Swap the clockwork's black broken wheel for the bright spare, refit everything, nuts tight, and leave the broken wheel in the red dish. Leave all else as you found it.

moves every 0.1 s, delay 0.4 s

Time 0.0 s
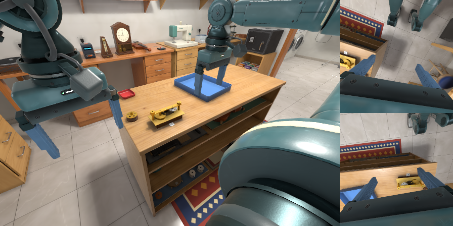C537 R535556361499600501422500437110e592503312 L459552299500600501423500436110e405509249 E460537

hold
B501499499
B503496496
B505491491
B507487486
B510483482
B512479478
B514475475
B516472471
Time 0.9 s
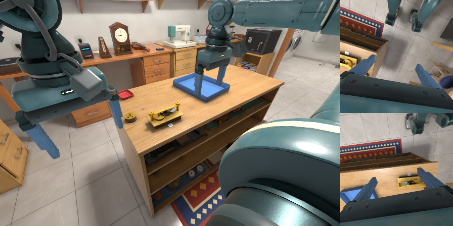C537 R535556361499600501422500437110e592503312 L459552299500600501423500436110e405509249 E460537

B517470468
B518467466
B519465464
B521463462
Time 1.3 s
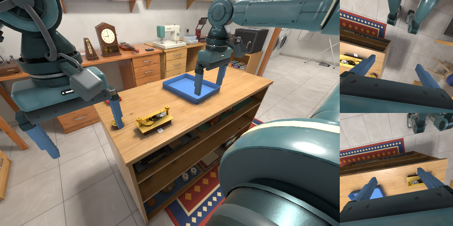C537 R535556361499600501422500437110e592503312 L459552299500600501423500436110e405509249 E460537

B521462461
B521462461
B521462460
B521462461
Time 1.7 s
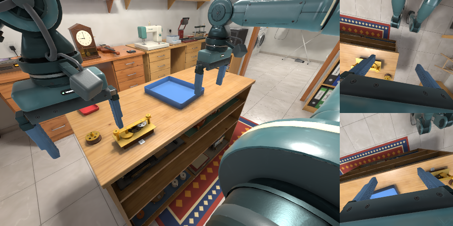C537 R535556361499600501422500437110e592503312 L459552299500600501423500436110e405509249 E460537

B520463462
B519465463
B519467465
B518469468
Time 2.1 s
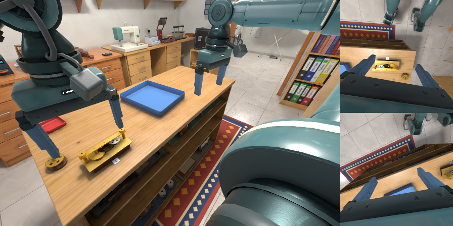C537 R535556361499600501422500437110e592503312 L459552299500600500423500436110e405509249 E460537

B516472471
B514475474
B512479478
B510483482
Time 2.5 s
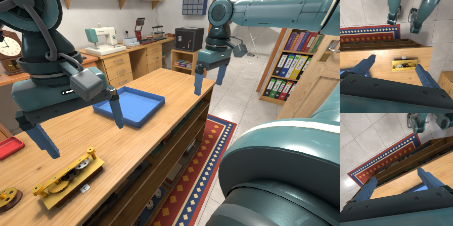C537 R535556361499600501422500437110e592503312 L459553299500600500423500436110e405509249 E460537

B508486486
B505490490
B503495494
hold
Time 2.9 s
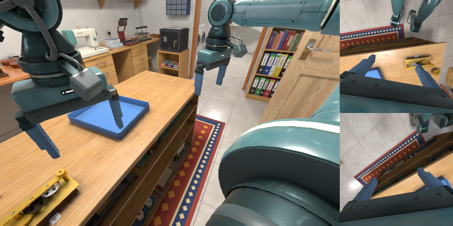C537 R535556361499600501422500437110e592503312 L459552299500600500423500436110e405509250 E460537

hold
hold
hold
hold
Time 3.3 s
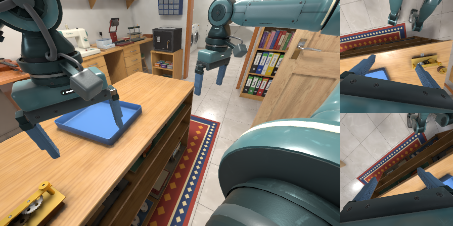C537 R535556361499600501422500437110e592503312 L459552299500600500423500436110e405509249 E460537

hold
E505500
E523501
E552503
E585506
E614508
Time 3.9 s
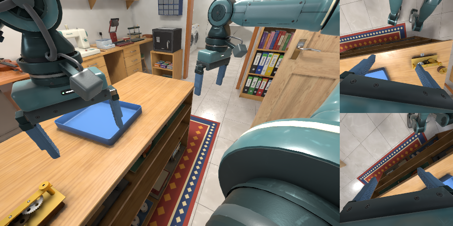C537 R535556361499600501422500437110e592503311 L460552299500600501422500437110e405509249 E460537

E637509
E650509
E653509
E646509
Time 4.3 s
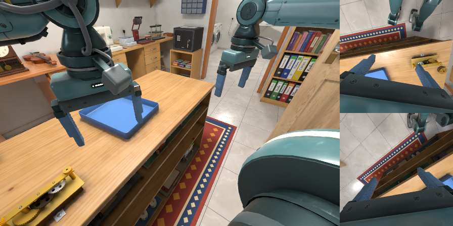C537 R565555349500600501410500457110e609503287 L478552307500600501410500457110e413509271 E474538

E629508
E604507
E571505
hold
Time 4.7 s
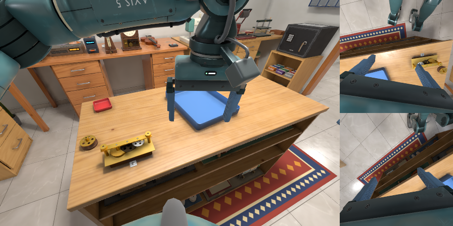C540 R628554275500600501404500528110e620502200 L535551302500600500404500527110e462508318 E515540

hold
hold
hold
hold
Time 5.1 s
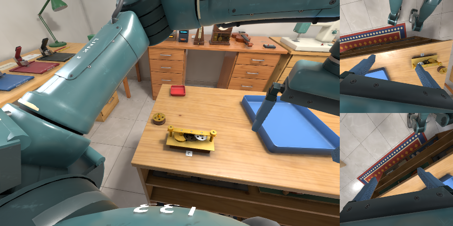C541 R636554225501600501420500561110e602501159 L559551284500600500420500560110e497508325 E537542

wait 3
R500501499500501500500
R501502497501503501500
R501504495502505501500
R501506494502507502500
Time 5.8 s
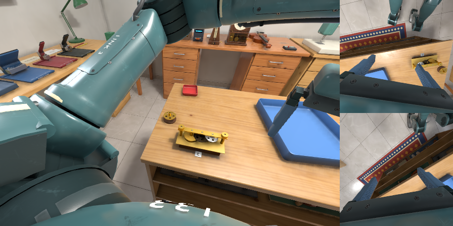C542 R636554223501600501422500562110e601501157 L560551283500600500421500562110e499508326 E538542

R501508493503509503500e501513490
R501510492503511503500e502518488
R501512492503512504500e502520488
R499515494504513505500e502522489
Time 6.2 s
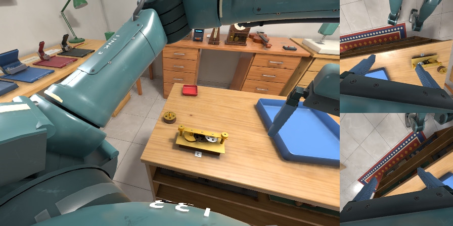C542 R637556221498600504428496569110e600503154 L560551283501600500421500562110e499508326 E538542

R498517497504514506500e503524490
R496519500504514507500e505527492
R495520504503514508500e507529495
R493521509503513508500e508530498
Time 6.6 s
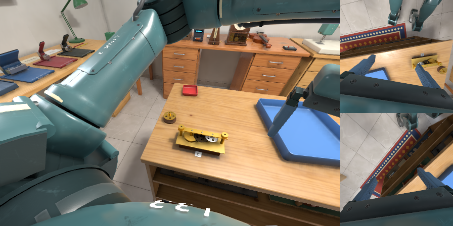C542 R637561218494599510440489579110e601512149 L560551283500600500421500562110e499508326 E538542

R491521514502512508500e510531502
R489520519501511508500e512530506
R487519523501510509500e514528511
R485516527500509508500e515525515
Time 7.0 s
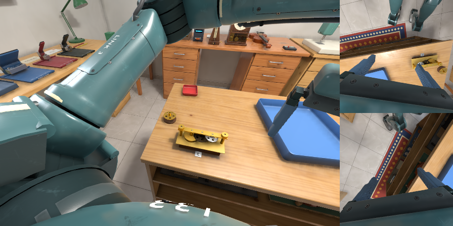C542 R634571220484597518462477590110e604524147 L560551283501600500421500562110e499507326 E538542

R484513530498507506500e515524519
R483510531497506505500e516519523 Le500499499
R482507532497505504500e516514526
R481503534496505502500e516508529
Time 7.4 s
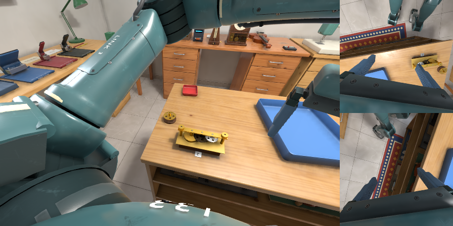C542 R628579231475594521479473594110e609537151 L560551283500600500421500562110e499508326 E538542

R482501532495504500500e515503530
R484499529494504498500e514497529
R485497526494503497500e512494529
R487495523494503495500e509490528 Le499500500
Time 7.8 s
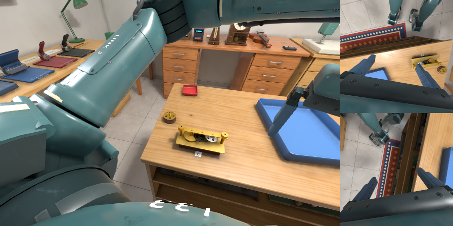C542 R621582246472594518487478597110e616544163 L560551283500600500421500562110e499508325 E538542

R488495520494504494500e507487526 Le499499500
R490494517495504493500e505485523
R493493514496504492500e504485521
R495493512496504492500e502484519 Le501502501
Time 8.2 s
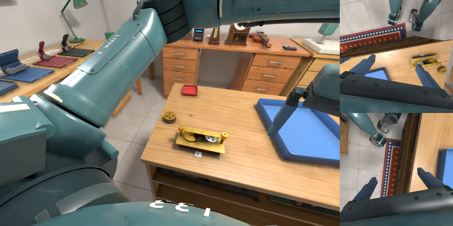C542 R615580255477597511491487599110e622541176 L560551283501600500421500562110e499507325 E538542

R496494510496503493500e501482518
R498494507497503494500e500487514
R499494505498503494500e500489509
R499497503498503495500e499489509
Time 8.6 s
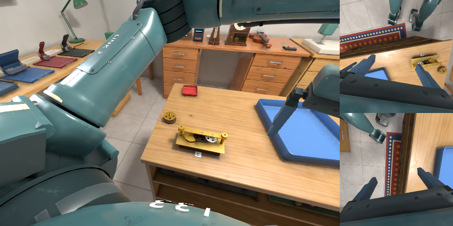C541 R611577263490599504497496600110e624534186 L560551283500600500421500562110e499507326 E538542

R500497503499502496500
R500498502499501498500
hold
hold
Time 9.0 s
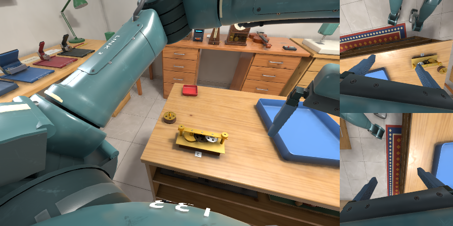C541 R611575265498600501501499600110e624529191 L560551283501600500421500562110e499508326 E538542

R493501506500502500460 L492504508500503500460
R483503513500505500460 L483509518500506500460
R473504521500508500460 L473514528500508500460
R467506526500510500460e498493533 L467516534500510500460
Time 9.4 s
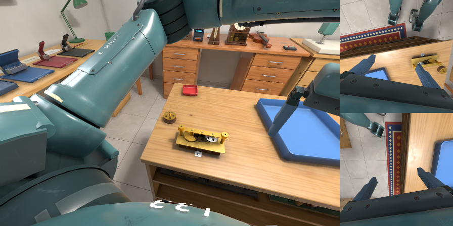C542 R611574265500600500502500600110e624528192 L559551283500600500422500562110e499508326 E538542

R463507528500511500460e496492537 L465518536500512500460
R462506529500511500460 L465518537500512501460
R462507529500511500461 L464518537500512501464
R462507529501511500500 L464518537500512500500e451517514
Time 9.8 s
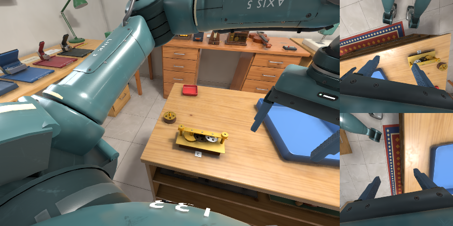C542 R598577275500600500515500599077e623526202 L547557296501600500431500572074e487513335 E538542

R462506529501512500500 L464518537500512500500
R462506529500512500500 L465518536500512501500
R464506528500511500500e481497538 L465519537500512501500
R467505526501509500500e480497534 L465519536500512500500
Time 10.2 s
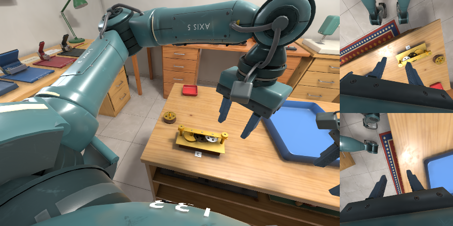C542 R582580288500600500532500595041e620524221 L532565313501600500445501584038e467521343 E538542

R475504519501507500500e484499525 L468520532500511500500
R484503512500505500500e490500515 L475521527500511500500
R493501506 L485521516501509501500
L493519507501505501500
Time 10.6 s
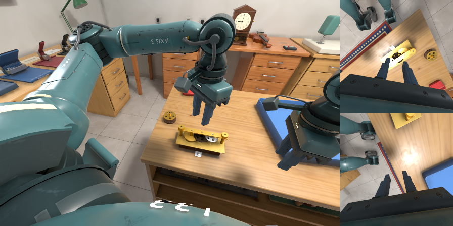C542 R567582300501600500546500589034e612523238 L516574328501600500461501592034e446530345 E538542

L498512502500502500500
hold
hold
hold
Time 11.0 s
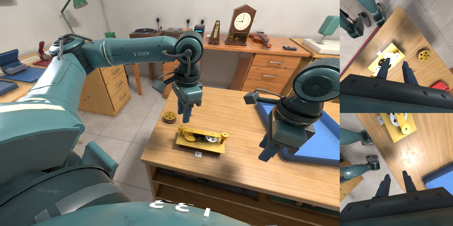C542 R564583302501600500549500587034e608523242 L510582335500600500471500596034e437535343 E538542

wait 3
L500507500
L500515500
L499518500
L499517499
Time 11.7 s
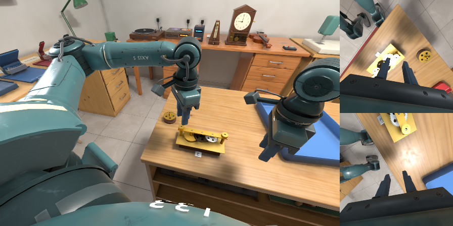C542 R564583302500600500549500587034e609523242 L510583335500600500472500596034e436535343 E538542

L500515499
L500512500
L500507500
hold
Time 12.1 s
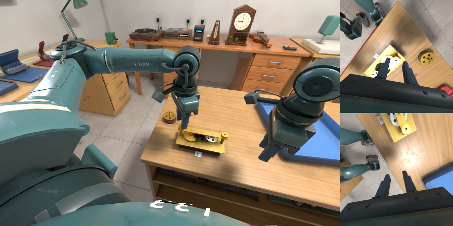C542 R564582302501600500549500587034e609523242 L510590335500600500472500596034e436538343 E538542

hold
L500500500500500501477
hold
hold
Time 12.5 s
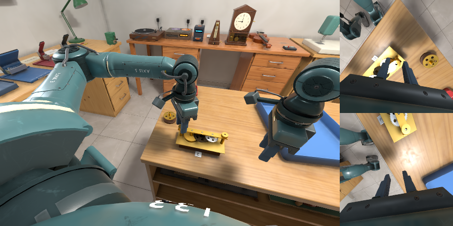C542 R564582302501600500549500587034e609523242 L510593335500600500472500596034e436539343 E538542

hold
hold
hold
hold
hold
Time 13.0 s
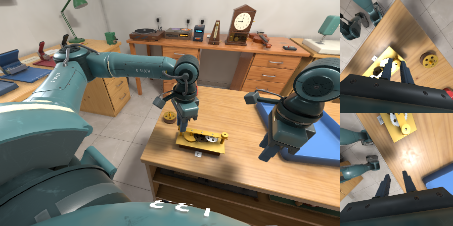C542 R564583302501600500549500587034e609523242 L510593335499600500472500596021e436539343 E538542

L500500500500477500500
Re500500500 L500499500501454500500e499497500
L500499500501446500500
L500500500501445500500
L500500500501444500500
Re500500500 L500499500501444500500e500497500
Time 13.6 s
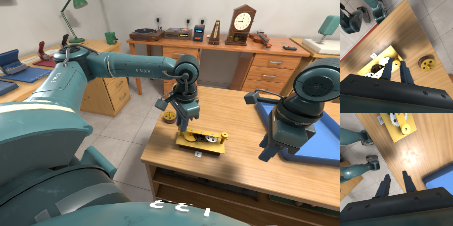C542 R564583302501600500549500587034e609523242 L510593335499600500434500575021e436539343 E538542

L500500500500445500500
L500500500500445501500
L500500500500444501500
L500500500500444500500e500498500
